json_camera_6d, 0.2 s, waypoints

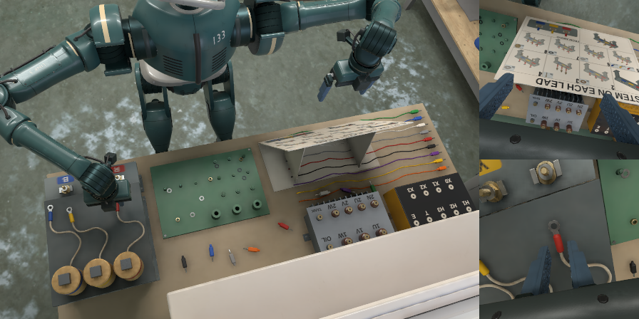R -352 123 1054, -11 37 92, 98 -13 17, 22. L 271 -177 986, -11 38 92, 96 -19 20, 110. Base. Camera 1987, 11 -38 -92
{"right": {"position": [-0.352, 0.123, 1.054], "rotation": [-0.184, -0.919, 0.347, 0.976, -0.131, 0.172], "gripper": 0.022}, "left": {"position": [0.271, -0.177, 0.986], "rotation": [-0.251, -0.904, 0.345, 0.961, -0.190, 0.200], "gripper": 0.110}, "base": [0.000, 0.000, 0.000]}

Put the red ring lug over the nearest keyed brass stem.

{"right": {"position": [-0.353, 0.128, 1.061], "rotation": [-0.187, -0.918, 0.351, 0.976, -0.133, 0.174], "gripper": 0.022}, "left": {"position": [0.271, -0.178, 0.986], "rotation": [-0.251, -0.904, 0.345, 0.961, -0.190, 0.200], "gripper": 0.110}, "base": [0.000, 0.000, 0.000]}
